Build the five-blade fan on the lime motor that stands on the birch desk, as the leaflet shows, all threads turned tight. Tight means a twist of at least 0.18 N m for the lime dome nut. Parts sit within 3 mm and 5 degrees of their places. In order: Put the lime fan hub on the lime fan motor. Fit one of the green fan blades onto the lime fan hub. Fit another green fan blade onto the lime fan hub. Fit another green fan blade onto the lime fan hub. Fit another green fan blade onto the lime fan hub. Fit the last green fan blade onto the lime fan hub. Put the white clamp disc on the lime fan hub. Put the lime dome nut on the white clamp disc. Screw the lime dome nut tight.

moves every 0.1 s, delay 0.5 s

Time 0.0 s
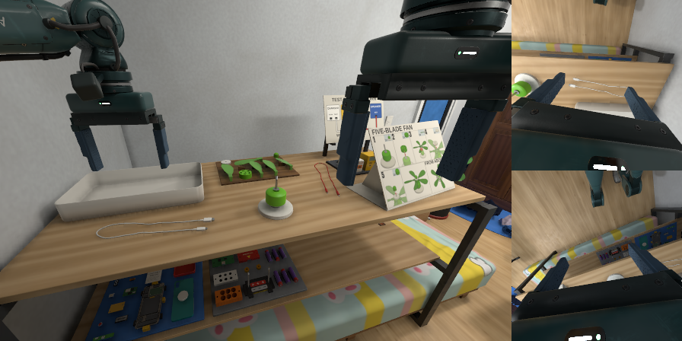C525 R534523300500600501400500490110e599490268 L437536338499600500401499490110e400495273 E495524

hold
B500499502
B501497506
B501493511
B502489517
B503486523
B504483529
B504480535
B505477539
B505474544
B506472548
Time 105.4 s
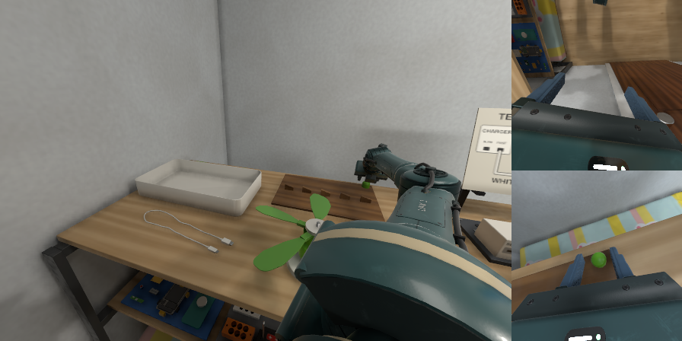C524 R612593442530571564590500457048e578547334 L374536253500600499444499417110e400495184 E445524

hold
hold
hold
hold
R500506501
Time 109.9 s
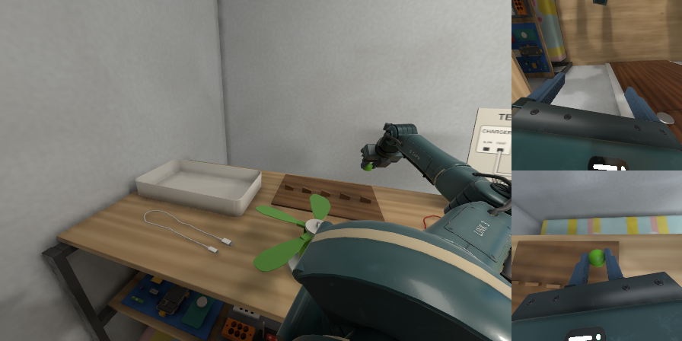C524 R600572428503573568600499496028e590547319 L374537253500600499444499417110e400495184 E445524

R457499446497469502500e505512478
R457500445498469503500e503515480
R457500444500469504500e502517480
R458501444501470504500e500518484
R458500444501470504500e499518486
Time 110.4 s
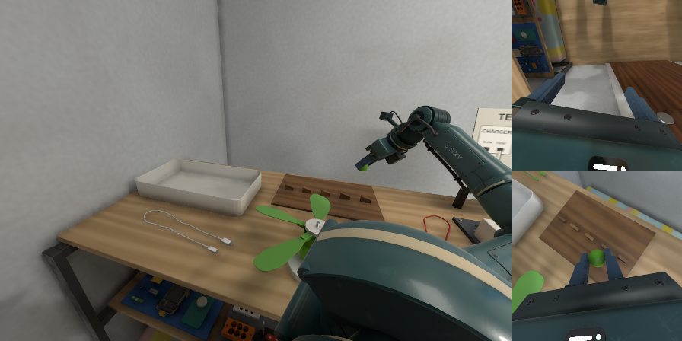C524 R579562401468576556586498551028e598551303 L374537253500600499444499417110e400495184 E445524

R459499445500470504500e498516490
R461499446499471504500e498513493
R465500451499474503500e498511495
R472501459499478503500e498509497
R480504472499484503500e498509498
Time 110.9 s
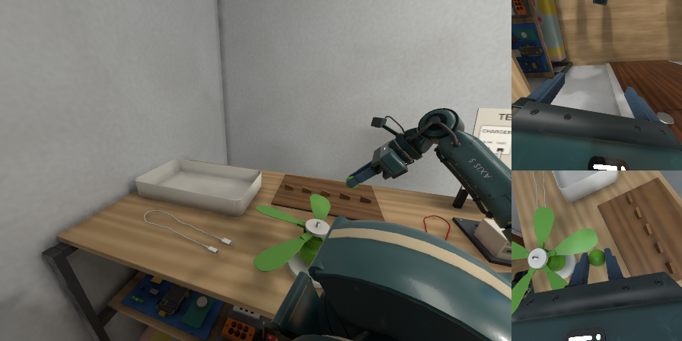C524 R557561371441574532546499589028e599560291 L374537253500600499444499417110e400495184 E445524

R490509486499492502500
R496510495
R499508499500499500500
R499504500
hold
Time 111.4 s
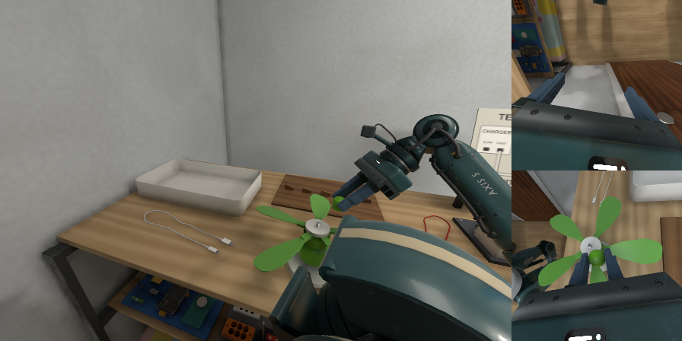C524 R540561345430572502502499600028e598566287 L374537253500600499444499417110e400495184 E445524

hold
R500500500
hold
hold
hold
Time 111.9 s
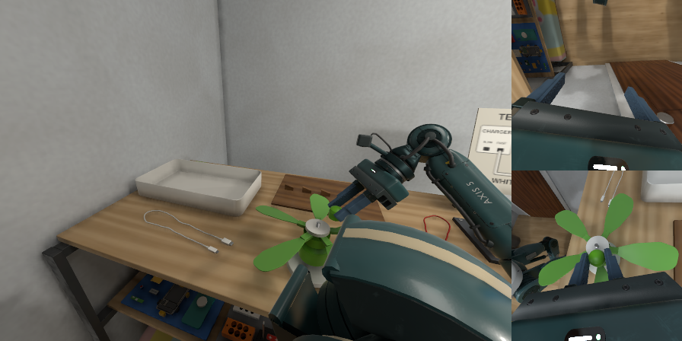C524 R538565343430571499498500600028e598569285 L374537253500600499444499417110e400495184 E445524

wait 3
R494501500
R487502500500500501500
R482503500501500501500
R481503500
R485505500
R492506500
R498506500
R500507500
R500507500
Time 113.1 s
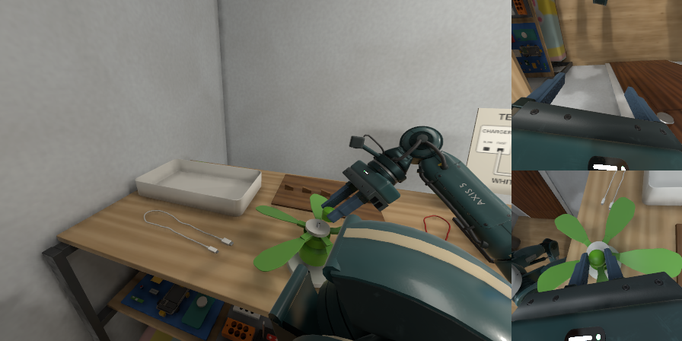C524 R533566343429570499498499600028e598569286 L374537253500600499444499417110e400495184 E445524

R500506500
R500504500
hold
hold
R499503500500500500518
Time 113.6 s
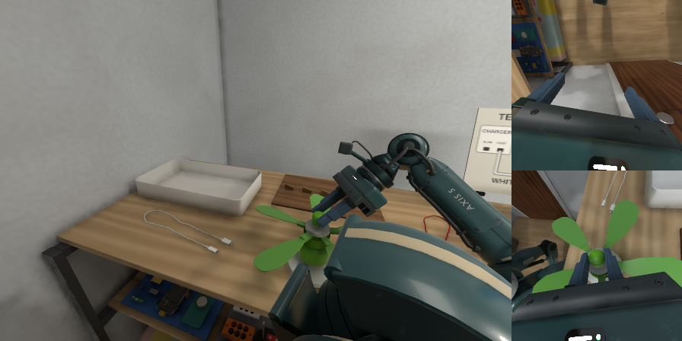C524 R529569343429570499498499600028e597570286 L374537253500600499444499417110e400495184 E445524

hold
hold
hold
R501499500
hold
hold
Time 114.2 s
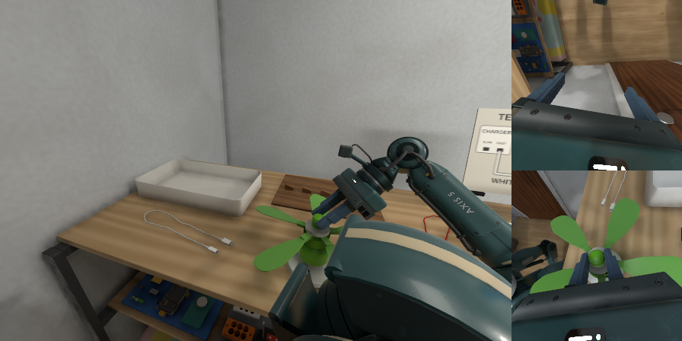C524 R529570343429570499498499600032e597571285 L374537253500600500444499417110e400495184 E445524

hold
R500500500500498498500
R500500500500493495500e500495514
R500499500501485490500
R501499499502476485500e501471536
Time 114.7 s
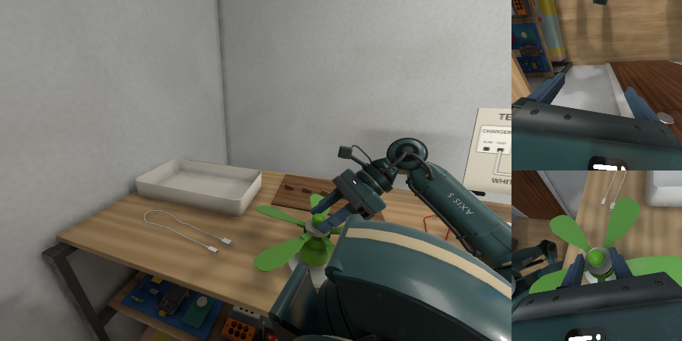C524 R529571343429570499498499600046e597571285 L374537253500600499444499417110e400495184 E445524

R501499498505469481500e503450534
R501500498509463478500e501437531
R502501499513461478500e496435524 Le500501500
R502502500516459479500e494442516
R502502501519458482500e492457511
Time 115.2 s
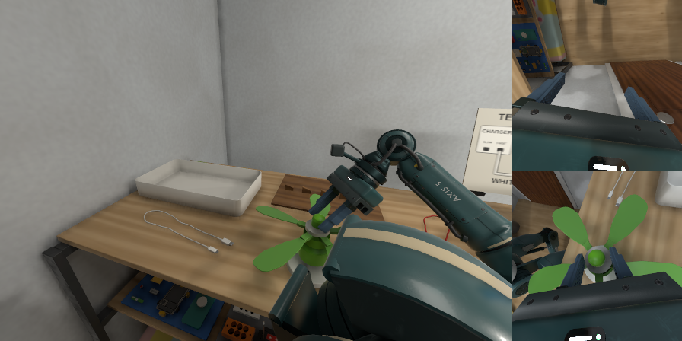C524 R529570343438578489482499598046e597568291 L374537253500600499444499417110e400495184 E445524

R502502502521457486500e495472502
R502501502517455492500
R501500501508451497500e500498499
R500500501501451500500e500496498
R500501500499454500500
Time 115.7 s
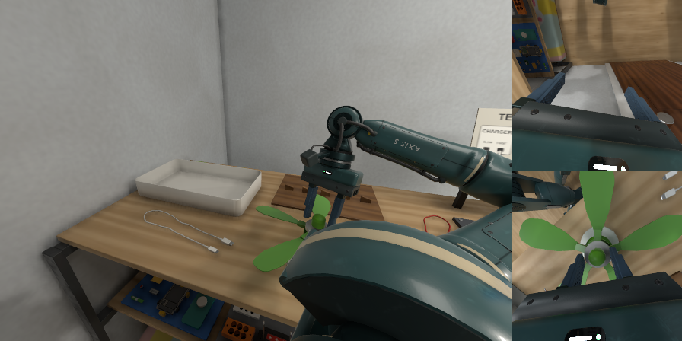C524 R530571342486598483421499562046e596537306 L374537253500600499444499417110e400495184 E445524

R500500500499462500500
R500500500499474500500
R500500500500486500500
hold
R500500500500499500500
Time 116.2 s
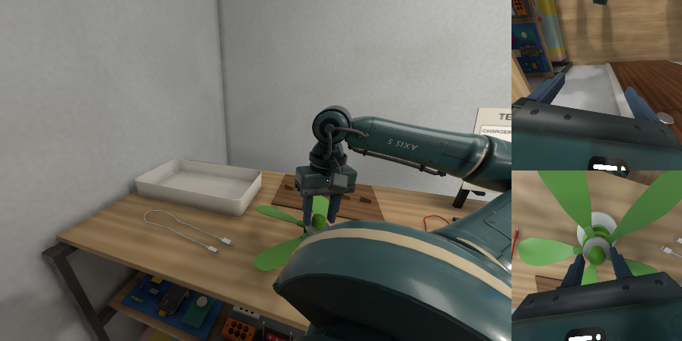C524 R531571343500600500402500479046e595530306 L374536253500600499444499417110e400495184 E445524

hold
hold
hold
R500502500500500501460
R500503499501500501460
